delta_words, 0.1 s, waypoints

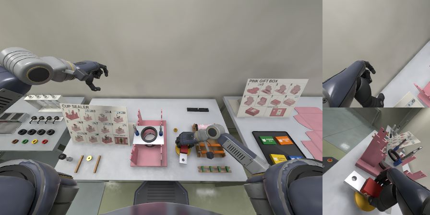R 142 677 219, 0 100 -1, -99 0 12, 38, tips 17 19 124, 22 72 126, 4 72 126, -12 72 122, -27 69 109. L -267 316 393, 7 96 26, -25 26 -93, 41, tips 15 -9 117, 15 -85 118, 6 -43 74, -10 -40 66, -21 -39 59. Base. Head 0 52. Camera 1513, 0 79 61, 100 0 0

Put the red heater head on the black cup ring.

R left 1 up 28 near 1 cw 1 close 14t500540485i498478494m501488496r500494499l501498500 L right 0 tipaway 0 open 1t501501499i500500500m500500499r500500499l500501499 B500499500 E499499
